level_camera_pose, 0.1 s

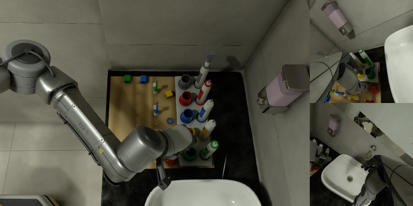R -3 538 -74, 0 100 0, 100 0 0, 104, tips 9 -10 133, 25 112 135, 7 113 135, -11 113 131. L 103 792 184, 3 100 -4, -84 0 -55, 16, tips 15 -27 134, 16 -73 135, 6 -46 80, -11 -44 71. Camera 926, 4 92 39, 100 -5 0
R499635231500600500600500500104t500500500i500500500m500500500r500500500 L526698296503600496416500445016t500500500i500500500m500500500r500500500

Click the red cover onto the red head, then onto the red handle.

L525704296502600498418500442015t500498500m500500501r500500501
